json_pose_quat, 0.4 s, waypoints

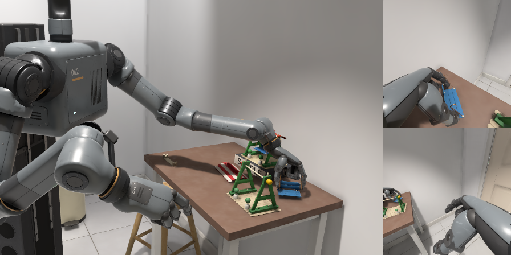R 469 -299 192, 5 64 -77, 100 -8 1, 50, tips 17 1 124, 28 92 125, 6 44 75, -13 40 67. L 744 256 44, 7 -44 -90, -96 -27 5, 40, tips 17 -8 123, 27 -85 125, 6 -44 70, -13 -40 62. Base. Camera 666 -935 579, -22 93 -29, 97 24 5
{"right": {"position": [0.469, -0.299, 0.192], "rotation": [0.231, -0.689, -0.639, -0.253], "gripper": 0.050, "thumb": [0.017, 0.001, 0.124], "index": [0.028, 0.092, 0.125], "middle": [0.006, 0.044, 0.075], "ring": [-0.013, 0.040, 0.067]}, "left": {"position": [0.744, 0.256, 0.044], "rotation": [0.158, 0.779, -0.584, 0.165], "gripper": 0.040, "thumb": [0.017, -0.008, 0.123], "index": [0.027, -0.085, 0.125], "middle": [0.006, -0.044, 0.070], "ring": [-0.013, -0.040, 0.062]}, "base": [0.000, 0.000, 0.000]}

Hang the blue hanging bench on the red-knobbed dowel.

{"right": {"position": [0.469, -0.300, 0.192], "rotation": [0.228, -0.685, -0.643, -0.256], "thumb": [0.017, 0.001, 0.123], "index": [0.028, 0.092, 0.126]}, "left": {"position": [0.746, 0.254, 0.090], "rotation": [0.174, 0.704, -0.679, 0.118], "gripper": 0.025, "thumb": [0.017, -0.011, 0.124], "index": [0.027, -0.083, 0.125]}, "base": [0.000, 0.000, 0.001]}
